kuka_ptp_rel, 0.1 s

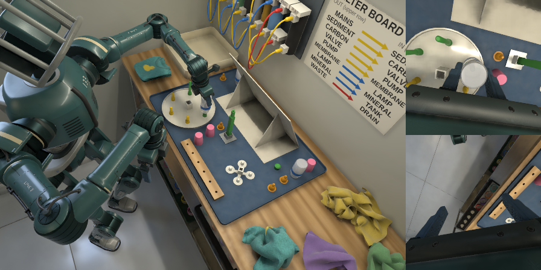R joints 105 30 -86 104 -74 98 -104, 408 -82 1094, 0 0 -100, 0 100 0, 110. L joints 91 66 -91 109 75 -89 -92, 466 351 977, 19 18 -96, 70 -72 0, 43. Torso joints 403. Base. Camera 640 -503 1877, -12 59 -80, 96 27 6

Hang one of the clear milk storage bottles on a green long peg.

L: PTP_REL {A1 -1.01, A2 -0.11, A3 -0.35, A4 -0.18, A5 -0.82, A6 1.03, A7 0.26}
L: GRIP(37.6)
